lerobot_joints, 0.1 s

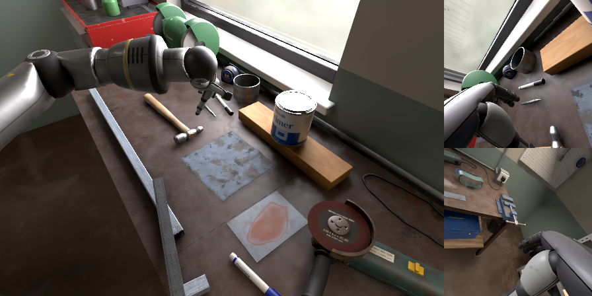R joints 102 74 -20 135 -92 107 -128, 528 -288 286, 0 0 -100, 100 0 0, 81, tips 13 -10 103, 18 89 104, 3 90 105, -11 90 102, -24 88 86. L joints 103 95 -67 87 50 -93 62, 492 712 130, -32 9 -94, -20 -98 -2, 79, tips 12 6 104, 20 -85 106, 5 -85 106, -8 -33 56, -18 -33 50. Torso joints 112. Camera 658 129 536, -14 70 -70, 98 18 -2
{"right_j1.pos": 101.8, "right_j2.pos": 74.1, "right_j3.pos": -19.8, "right_j4.pos": 135.3, "right_j5.pos": -92.0, "right_j6.pos": 107.4, "right_j7.pos": -128.2, "right_grip.pos": 100, "right_thumb_x.pos": 12.5, "right_thumb_y.pos": -10.4, "right_thumb_z.pos": 103.3, "right_index_x.pos": 17.8, "right_index_y.pos": 89.0, "right_index_z.pos": 104.3, "right_middle_x.pos": 3.3, "right_middle_y.pos": 89.6, "right_middle_z.pos": 105.3, "right_ring_x.pos": -10.6, "right_ring_y.pos": 89.9, "right_ring_z.pos": 102.2, "right_little_x.pos": -23.7, "right_little_y.pos": 87.8, "right_little_z.pos": 85.8, "left_j1.pos": 102.9, "left_j2.pos": 95.5, "left_j3.pos": -67.3, "left_j4.pos": 86.6, "left_j5.pos": 49.6, "left_j6.pos": -92.9, "left_j7.pos": 62.3, "left_grip.pos": 98, "left_thumb_x.pos": 12.4, "left_thumb_y.pos": 6.4, "left_thumb_z.pos": 104.4, "left_index_x.pos": 19.7, "left_index_y.pos": -85.4, "left_index_z.pos": 105.6, "left_middle_x.pos": 5.1, "left_middle_y.pos": -84.7, "left_middle_z.pos": 105.5, "left_ring_x.pos": -8.0, "left_ring_y.pos": -33.4, "left_ring_z.pos": 55.6, "left_little_x.pos": -17.8, "left_little_y.pos": -32.8, "left_little_z.pos": 49.9, "t1.pos": 112.2}

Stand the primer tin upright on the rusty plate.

{"right_j1.pos": 101.8, "right_j2.pos": 74.2, "right_j3.pos": -19.8, "right_j4.pos": 135.3, "right_j5.pos": -92.0, "right_j6.pos": 107.4, "right_j7.pos": -128.2, "right_grip.pos": 100, "right_thumb_x.pos": 12.5, "right_thumb_y.pos": -10.3, "right_thumb_z.pos": 103.3, "right_index_x.pos": 17.8, "right_index_y.pos": 89.0, "right_index_z.pos": 104.3, "right_middle_x.pos": 3.3, "right_middle_y.pos": 89.6, "right_middle_z.pos": 105.3, "right_ring_x.pos": -10.6, "right_ring_y.pos": 89.9, "right_ring_z.pos": 102.2, "right_little_x.pos": -23.7, "right_little_y.pos": 87.8, "right_little_z.pos": 85.8, "left_j1.pos": 104.0, "left_j2.pos": 88.4, "left_j3.pos": -63.7, "left_j4.pos": 85.2, "left_j5.pos": 43.4, "left_j6.pos": -99.0, "left_j7.pos": 73.9, "left_grip.pos": 98, "left_thumb_x.pos": 12.4, "left_thumb_y.pos": 6.2, "left_thumb_z.pos": 104.4, "left_index_x.pos": 19.6, "left_index_y.pos": -85.5, "left_index_z.pos": 105.8, "left_middle_x.pos": 5.1, "left_middle_y.pos": -84.9, "left_middle_z.pos": 105.5, "left_ring_x.pos": -8.0, "left_ring_y.pos": -33.7, "left_ring_z.pos": 55.0, "left_little_x.pos": -17.7, "left_little_y.pos": -32.8, "left_little_z.pos": 49.8, "t1.pos": 112.1}
